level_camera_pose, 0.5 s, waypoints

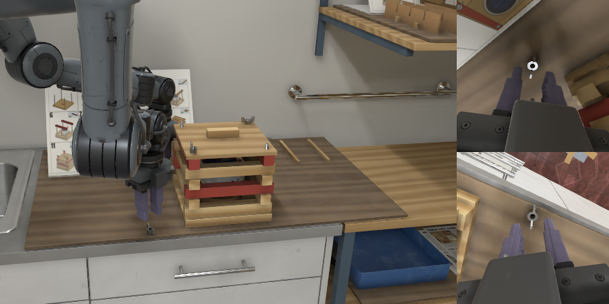R -158 614 1119, 0 100 0, -66 0 -75, 30. L -166 613 1400, 0 100 -1, 84 0 -54, 30. Base. Camera 680, 2 38 92, 100 -4 0
R461653530500600500434500425030 L458653600500600499584500446030 B500500500

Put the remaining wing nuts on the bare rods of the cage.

R461663529500600500432500427030 L458663600
